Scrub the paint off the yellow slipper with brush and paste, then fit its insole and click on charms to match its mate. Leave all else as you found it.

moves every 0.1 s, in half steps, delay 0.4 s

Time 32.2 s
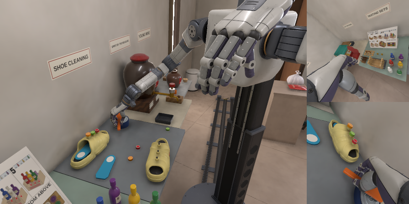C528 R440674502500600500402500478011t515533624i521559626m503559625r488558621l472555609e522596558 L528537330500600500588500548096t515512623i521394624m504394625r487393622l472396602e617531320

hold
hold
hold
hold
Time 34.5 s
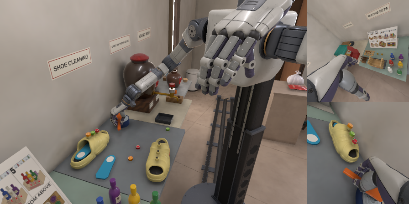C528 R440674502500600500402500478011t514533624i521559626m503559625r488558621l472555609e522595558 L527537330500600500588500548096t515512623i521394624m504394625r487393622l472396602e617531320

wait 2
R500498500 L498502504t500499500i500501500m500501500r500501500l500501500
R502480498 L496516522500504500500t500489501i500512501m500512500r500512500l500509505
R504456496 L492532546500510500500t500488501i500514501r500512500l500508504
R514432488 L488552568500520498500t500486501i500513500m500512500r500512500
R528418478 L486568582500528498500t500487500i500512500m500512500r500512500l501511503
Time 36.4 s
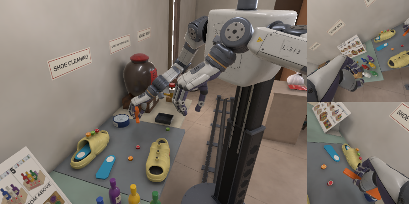C528 R473646476481598497404481478011t514533624i521559626m503559625r487559622l472555609e542601558 L520577374503600498600497495021t515473625i521438626m504437626r487437622l473434609e604543319

R604520422496498530500e580516440 L484592590498536500500t503475489i499512495m500507497
R604522420498498530500e568514440 L484592592500536500500t499504501i500497501m500499500
R604526420496498530500e552514436 L484594592498536498500m500497502
R598528422496500528500e540514434 L486594590498536498500
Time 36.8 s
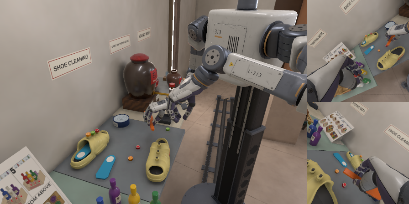C528 R495648458461592495410461479011t514533624i521559626m503559625r487559622l472555609e566611544 L516598394505600495594494467005t516463623i521444625m504442625r487441622l472439609e586556323

R594532426496500526500 L484592588498536500500
R588532430496498524500 L486592588498536500500t500501501
R576530440496498522500 L486594590498538500500
R558528454498498516500 L486594588498536500500e442542566
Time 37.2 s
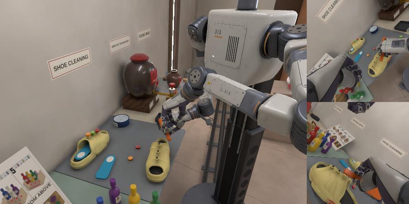C528 R515652442443582492420443480011t514533624i521559626m503559625r487559622l472555609e578614531 L513617412504600493583493445005t515463623i521443625m504442625r487441622l473439609e572568332

R538524468500500508500 L484594588498536500500
R522520480500500502500 L484594588498536500500
R510512492 L486592584500536502500
R504508498 L488588580500532502500
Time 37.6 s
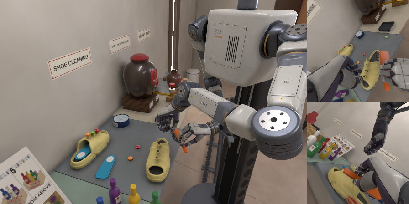C528 R532658429431571490431430481011t514533624i521559626m503559625r487559622l472555609e581616517 L511635430503599490566491426008t515465625i521442625m504442625r487441622l473439609e560578344

L490576566500526502500
L492562552500520500500
Rt506548471 L494546532500512500500
L496530520500506500500
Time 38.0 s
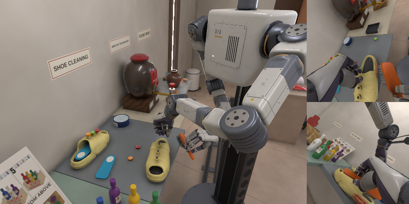C528 R536661425429570490433429481011t514533624i521559626m503559625r487559622l472555609e582617513 L508652445500599488549490413008t515465625i521442625m504442625r487441622l473439609e552583356

L498516508
L500508504
hold
hold
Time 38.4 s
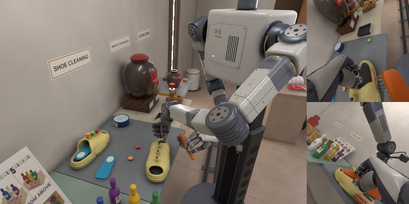C528 R536661425429570490432429481011t514533624i521559626m503559625r487559622l472555609e582617513 L506665456499599488536489407008t515465625i521442625m504442625r487441622l473439609e547588368

hold
R492518502500502492500 L500516498
R484540506500504482500 L500532498
R476558510500506474500 L500546498e502514514
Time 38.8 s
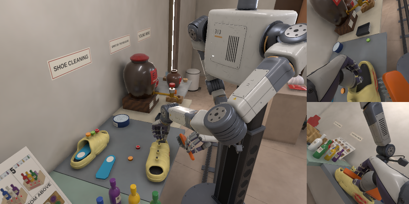C528 R536662425429570490432429481011t514533624i521559626m503559625r487558622l472555609e582617513 L506667457498599488535489407008t515465625i521442625m504442625r487441622l473439609e547589370

R474568512498506468500 L498550498e502514516
R470566516498508470500 L498548498
R472556518500506474500 L500538498
R474540520500504484500 L500528498
R476524516 L502524496
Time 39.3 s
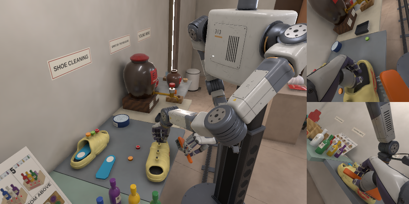C528 R533668426436577491425436483011t514533624i521559626m503559625r487558622l472555609e581617513 L506672457498599488535489407008t515465625i521442625m504442625r487441622l473439609e547591372

R476512490 L502524494i501496502
R476504456e474512462 Li501494503
R482500422e452518434 Li501492503m500496502
R490498410e438520424 Li501490503
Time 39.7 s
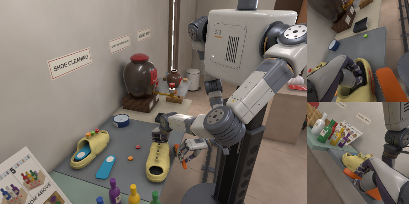C528 R528681430451587493414450487011t514533624i521559626m503559625r487558622l472555609e579618514 L505679458498599489535491407005t515465625i520446624m504443624r487441622l473439609e548593375

R494498436e448514444 Li501489503m500496502
R496500480e464508484 Li501489503
R500500538e468504538 Li501489503m499497502
R502500580e474502578 Li501489503m499497502
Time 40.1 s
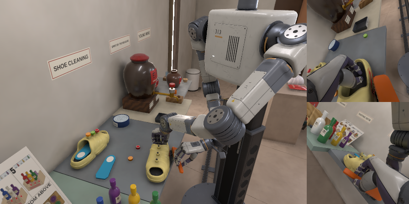C528 R524682421450586492414450487011t514533624i521559626m503559625r487558621l472555609e571621503 L505680458498599489535491407005t515465625i521447624m504443624r487441622l473439609e548594375

R500500606e482494600 Li501489503
R498500602 L502510496498500500500
R496500566 L502510496i501489503
R498500518
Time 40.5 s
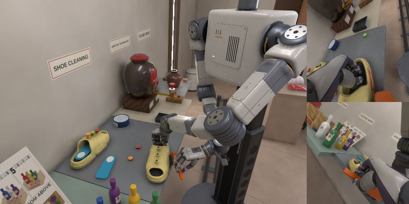C528 R524681419450587493414450487011t514533624i521559626m503559625r487558621l472555609e564622507 L505680457498599489535491407007t515465625i521444624m504441625r487441622l473439609e548594375

R500500460
R500500420 Lm500499501
R498500396
R496500400e490508404 Lm501500501
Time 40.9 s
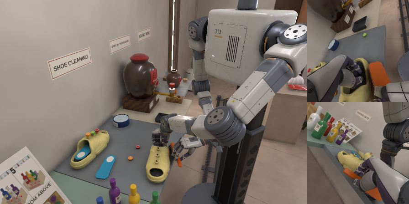C528 R524681436451587492414450487011t514533624i521559626m503559625r487558621l472555609e563621520 L505680457497599489535490407008t515465625i521442625m504441626r487441622l473439609e549594375

R496498434e478506436 Lm501501500
R498498480e478504480
R500500538e486500536
R502502580 Lm500501500
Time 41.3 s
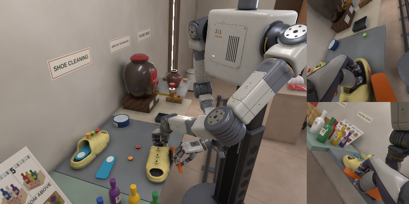C528 R524682421450587493414450487011t514533624i521559626m503559625r487558621l472555609e563622503 L505681457497599489535491407009t515465625i521441626m504440626r487441622l473439609e549594375

R500502604 Li500493502m500501499
R498500600
R496500568 Li500494502
R498500520
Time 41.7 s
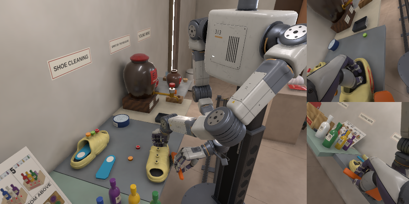C528 R524681419451587493414450487011t514533624i521559626m503559625r487558621l472555609e560623507 L505681457497599489535491407010t515465625i521440626m504441626r487441622l473439609e549594375

R500500462 Li501494501
R500500418
R498500396
R498500398t506547472i498465480m502486493
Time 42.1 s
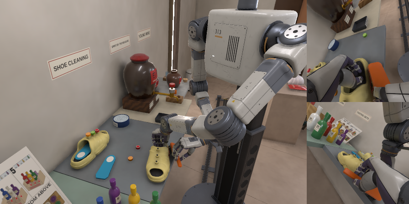C528 R524681436451587492414450487011t514533624i521559626m503559625r487558621l472555609e559621519 L505681457497599489535491407009t515465625i521441626m504442625r487441622l473439609e549594375

R498500434 Li501495501
R498498478 Li501496501
R500500540m500488495
R502500582e490500580 Li500497501
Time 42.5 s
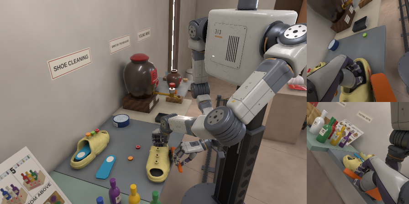C528 R524682421450586493414450487011t514533624i521559626m503559625r487558621l472555609e561623503 L505681457497599489535491407009t515465625i521440626m504442625r487441622l473439609e549594375

R500502604 Li500497501
R498500600 Li500497501
R496500566
R500500522 Li501497501
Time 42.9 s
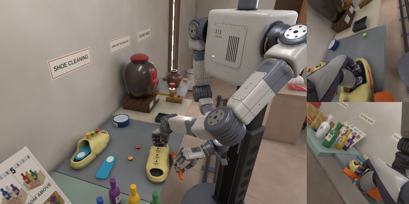C528 R523681417451587493414450487011t515532624i521559626m505559625r487558621l472555609e561623502 L505681457497599489535491407009t515465625i521440626m504442625r487441622l473439609e549594375

R514492472
R532482444500500504500
R540454446498500518500 Li500497501
R538430466498500530500
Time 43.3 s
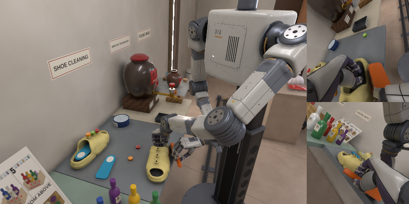C528 R524681436451587492414450487011t515532624i521559626m505559625r487558621l472555609e559621520 L505681457497599489535491407009t515465625i521441625m504442625r487441622l473439609e549594375

R532422484496500534500
R524434492496500528500 Li500498501
R516454496496500522500
R510470496498500514500
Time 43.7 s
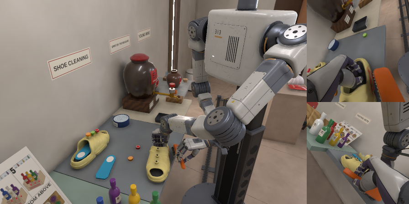C528 R529675427444583492418444487011t515532624i521559626m505559625r487558621l472555609e564622512 L505681457497599489535491407009t515465625i521441625m504442625r487441622l473439609e549594375

R504486498
R502494500500500502500
hold
R500500500
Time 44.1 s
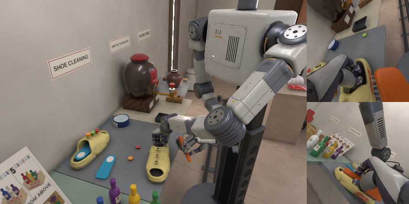C528 R533663426431572490429431489011t515532624i521559626m505559625r487558621l472555609e566622511 L505681457497599489535491407008t515465625i521442625m504442625r487441622l473439609e549594375

hold
hold
R492522500502500490500e490502500
R484544500506498478500 Li501496501
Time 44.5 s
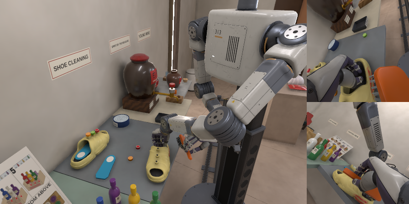C528 R534661425429570490431428489011t515532624i521559626m505559625r487558621l472555609e566622511 L505681457497599489535491407008t515465625i521442625m504442625r487441622l473439609e549594375

R474566500508498466500
R470572500508498460500
R466568500506498464500
R464556500506498472500m500487494
R466536502504498484500
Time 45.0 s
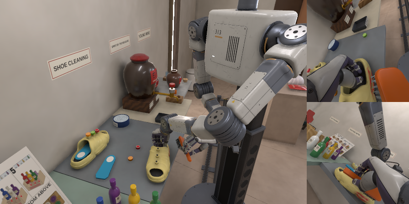C528 R532667425436576491425435487011t515532624i521559626m505559625r487558621l472555609e564622511 L505681457497599489535491407008t515465625i521442625m504442625r487441622l473439609e549594375

R470520502
R480506500 Li500495502
hold
hold
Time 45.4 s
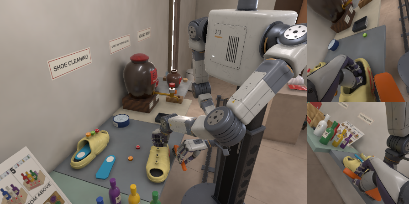C528 R527679426453588493413453484011t515532624i521559626m504559625r487558621l472555609e562622511 L505681457497599489535491407008t515465625i521442625m504442625r487441622l473439609e549594375

hold
R502502464500492500500
R506502434500486500500
R502502440500488500500 Li501494501
